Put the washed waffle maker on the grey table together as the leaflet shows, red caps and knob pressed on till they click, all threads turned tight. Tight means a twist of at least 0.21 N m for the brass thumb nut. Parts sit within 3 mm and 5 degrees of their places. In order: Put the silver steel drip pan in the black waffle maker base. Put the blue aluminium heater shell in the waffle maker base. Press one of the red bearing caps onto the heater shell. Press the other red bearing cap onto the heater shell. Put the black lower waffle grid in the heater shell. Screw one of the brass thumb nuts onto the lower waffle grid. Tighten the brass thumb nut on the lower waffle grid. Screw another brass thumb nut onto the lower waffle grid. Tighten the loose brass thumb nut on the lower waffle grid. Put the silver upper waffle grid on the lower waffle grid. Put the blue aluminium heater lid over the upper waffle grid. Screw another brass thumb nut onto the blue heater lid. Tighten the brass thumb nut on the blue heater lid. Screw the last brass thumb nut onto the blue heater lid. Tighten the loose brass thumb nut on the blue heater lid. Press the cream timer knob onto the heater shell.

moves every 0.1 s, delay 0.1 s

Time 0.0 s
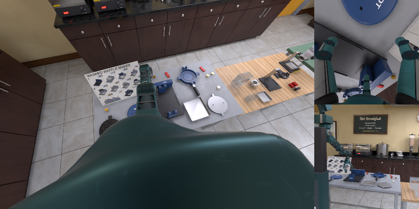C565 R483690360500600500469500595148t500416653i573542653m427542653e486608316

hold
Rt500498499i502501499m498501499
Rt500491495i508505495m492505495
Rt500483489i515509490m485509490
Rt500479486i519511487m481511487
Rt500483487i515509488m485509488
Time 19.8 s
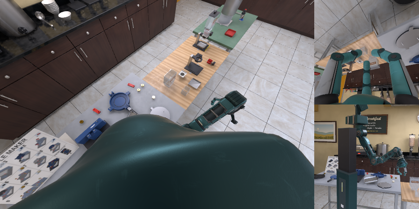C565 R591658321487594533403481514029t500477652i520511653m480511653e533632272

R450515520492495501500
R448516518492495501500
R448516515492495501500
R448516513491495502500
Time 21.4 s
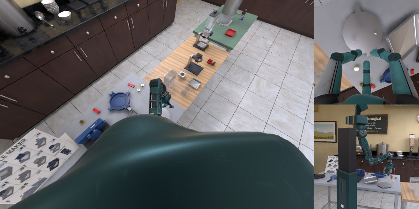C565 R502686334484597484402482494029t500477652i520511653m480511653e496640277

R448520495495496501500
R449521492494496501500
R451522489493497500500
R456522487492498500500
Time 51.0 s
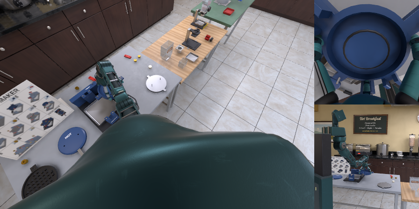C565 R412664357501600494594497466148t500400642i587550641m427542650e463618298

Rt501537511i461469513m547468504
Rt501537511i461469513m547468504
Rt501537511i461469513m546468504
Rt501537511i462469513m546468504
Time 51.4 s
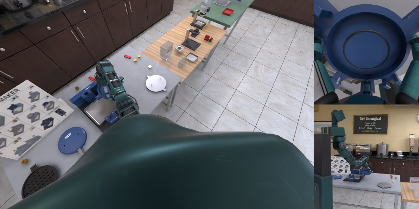C565 R412664357501600495594497466148t500400642i587550641m427542650e463618299

Rt501537511i462469513m546468504
R501492498t501537511i462469513m546468504
R502484496t501537511i462469513m546468504
R503476491t501537511i462469513m546468504
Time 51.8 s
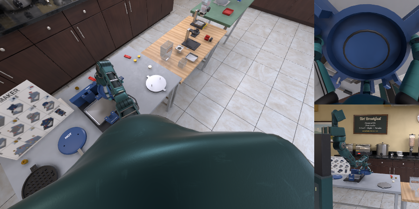C565 R412663357501600495594497466148t500400642i587550641m427542650e463618299

R505470480t501537511i462469513m546468504
R506469468t501537511i462469513m546468504
R506472458t501537511i462469513m545468504
R503478453500501499500t501537511i462469513m545468504
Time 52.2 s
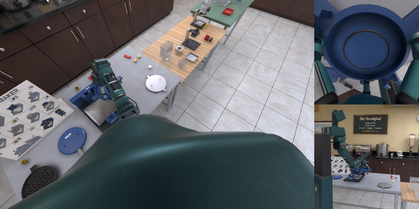C565 R414652348501600495594498466148t500400642i587550641m427542650e464621295

R496485451499501499500t501537511i462469513m545468504
R487490455t501537511i462469513m545468504
R475497463499501499500t501537511i463468513m545468504
R467503472t501537511i463468513m545468504
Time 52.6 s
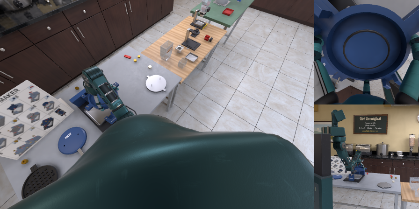C565 R411648329500600495593498464148t500400642i587550641m426542650e463628286

R465509483t501537511i463468513m545468504
R471511492t501537511i463468513m545468504
R483512498t501537511i463468513m545468504
R494510500t501537511i463468513m544468504
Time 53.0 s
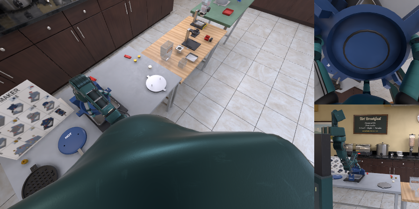C565 R398653322501600495593497464148t500400642i587550641m426542650e458627281

Rt501537511i463468513m544468504
Rt501537511i463468513m544468504
R501496500t501537511i463468513m544468504
Rt501537511i463468513m544468505
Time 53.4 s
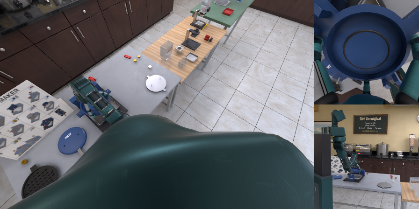C565 R397656322501600495593497464148t500400642i587550641m426542650e457628280

Rt501537511i464468513m544468505
Rt501537511i464468513m544468505
R501495499t501537511i464468513m544468505
Rt501537511i464468513m544468505
Rt501537511i464468513m544468505
Rt501537511i464468513m543468505
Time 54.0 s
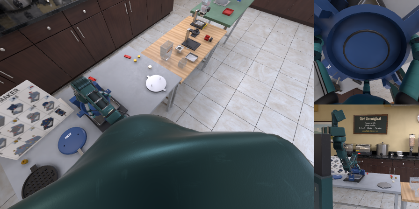C565 R397656322501600495593497464148t500400642i587550641m426542650e458628280

Rt501537511i464468513m543468505
Rt501537511i464468513m543468505
R501495499t501537511i464468513m543468505
R502495499t501537511i464468513m543468505
Rt501538511i465468513m543468505
Rt501538511i465468513m543468505
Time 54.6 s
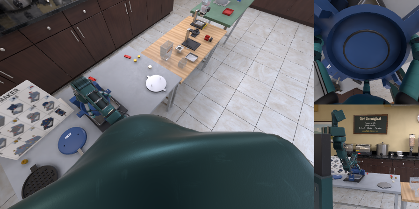C565 R397656322501600495593497464148t500400642i587550641m426543650e458628280

Rt501538511i465467513m543468505
Rt501537511i465467513m543468505
R500499500t501537511i465467513m543468505
R500503501501501500500t501538511i465467513m542468505
R500505501t501538511i465467513m542468505
R501505500t501538511i465467513m542468505
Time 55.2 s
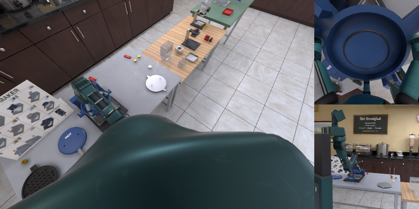C565 R397658323500600496593498463148t500400642i587550641m426543650e458628280

R501503499t501538511i465467513m542467505
R501502499t502538511i465467513m542467505
R500500499t502538511i465467513m542467505
Rt502538511i466467513m542467505
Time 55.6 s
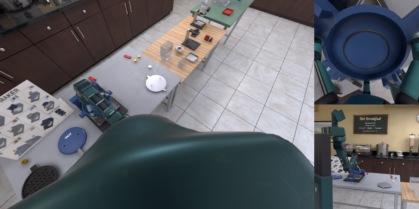C565 R397661323501600496593498463148t500400642i587550641m426543650e459629279

Rt502538511i466467513m542467505
R501496500t502538511i466467513m542468505
Rt502538511i466467513m542468505
R501499500t502538511i466467513m541467505
R501503499t502538511i466467513m541467505
R501505499t502538511i466467513m541467505
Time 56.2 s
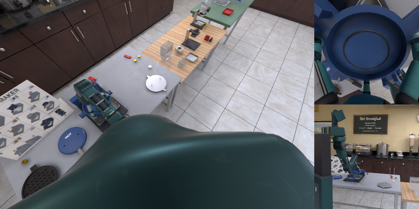C565 R397661323500600496593498463148t500400642i587550641m426543650e459629279

R501505500t502538511i466467512m541467505
R500503500t502538511i466467512m541467505
R501502499t502538511i466467512m541467505
R501500499t502538511i467467513m541467505
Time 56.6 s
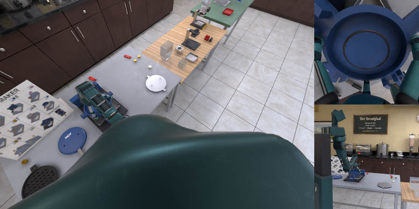C565 R397665323500600496593498463148t500400642i587550641m426543650e460630278

Rt502538511i467467513m541467505
Rt502538511i467467513m541467505
Rt502538511i467467513m540467505
Rt502538511i467467513m540467505
Rt502538511i467466513m540467505
Rt502538511i467466513m540467505
Rt502538511i467466513m540467505
Rt502538511i467466512m540467505
Rt502538511i467466512m540467505
R501501500t502533511i467472513m538474506
Rt501515507i487488509m516487506
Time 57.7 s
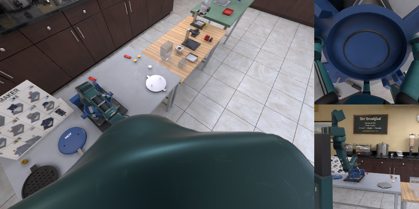C565 R397666323501600496593498463148t500400642i587550641m426543650e460630278

Rt500499500i500500501m500500501
Rt500499499i501501500m499500500
Rt500499499i501501500m500500501
R500495499t500499499i501501500m500500501
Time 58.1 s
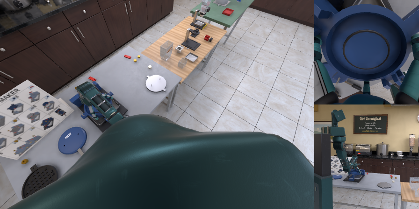C565 R397666323501600495593498463148t500397640i590552640m423544649e460630278

R500486499t500498497i503502498m499501500
R500476500t500494494i504502497m490506492
R501469500m483510487
R500464500t500496498m484509488
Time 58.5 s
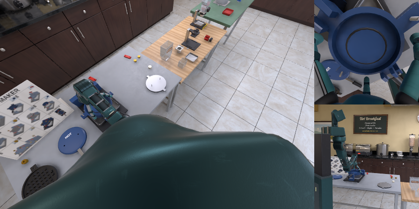C565 R397659323501600496593498463148t500393636i592553639m419547647e458629279

R500465500
R500471500t500500501
R500478500
R500488500
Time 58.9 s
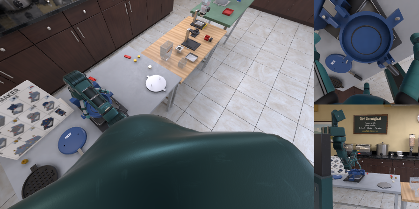C565 R397645323500600496593498463148t500391635i592553639m406554638e454625283

R500495500
hold
hold
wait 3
R499501501
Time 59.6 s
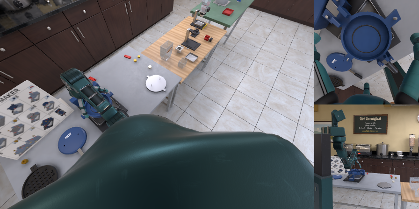C565 R397643323501600496593498463148t500391635i592553639m406554638e453624284

hold
hold
hold
B502500499
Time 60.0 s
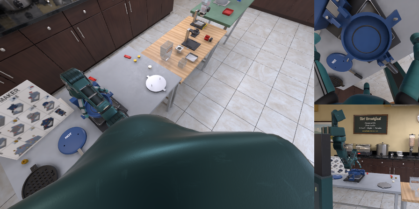C565 R397644323501600496593498463148t500391635i592553639m406554638e453624284

B509500496
B522500490
B535499482
B547499475
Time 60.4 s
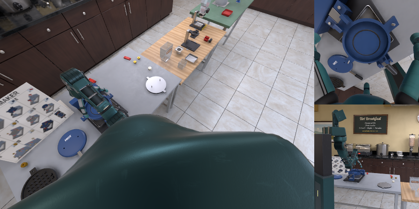C564 R396643324501600496593498463148t500391635i592553639m406554638e453624284

R500503505 B556498473
R501501503 B562498472
B564498471
B561498472
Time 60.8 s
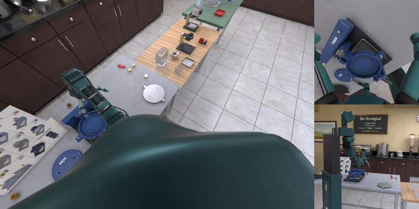C565 R397644323501600496593498463148t500391635i592553639m406554638e454624280

B557498474
B549499479
B538499484
R500499497 B525499489
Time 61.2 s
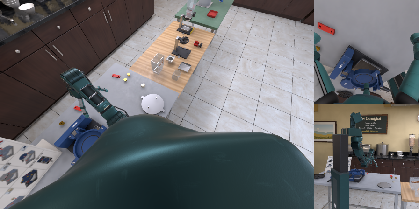C565 R397644323501600495593497463148t500391635i592553639m406554638e454624280

B512499496
B504499507
B505500519
B510500533
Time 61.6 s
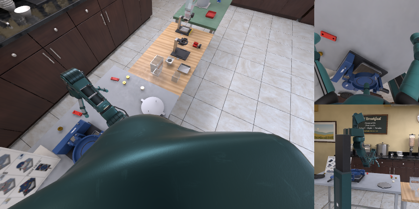C565 R397644323501600496593498463148t500391635i592553639m406554638e453624284

R498501501 B515500545
B519500555
B522501565
R499500499 B524501573
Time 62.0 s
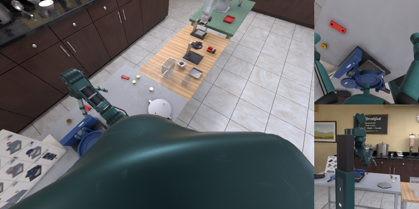C565 R396644323501600496593498463148t500391635i592553639m406554638e455624283

R499499498500499500500 B526501578
B527502578
B527502579
B525502575
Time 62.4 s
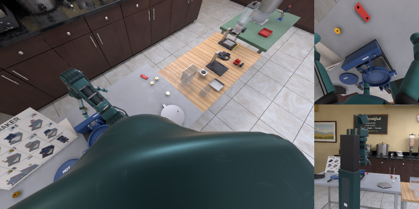C565 R396643323501600496593498464148t500391635i592553639m406554638e455624284

B523501569
B521501560
B517501550
R501500500 B513501539
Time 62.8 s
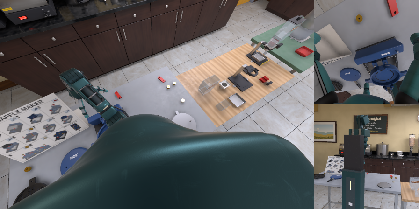C565 R396644323501600496593498464148t500391635i592553639m406554638e455624284

B508500525
R502500500 B504500510
R502499500500501501500
hold
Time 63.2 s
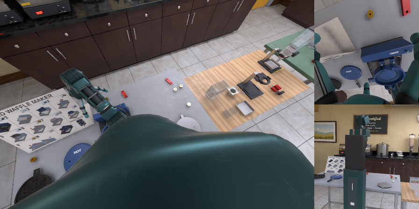C565 R397644323501600496593498464148t500391635i592553639m406554638e453624283

R501499500500500500500
hold
hold
hold
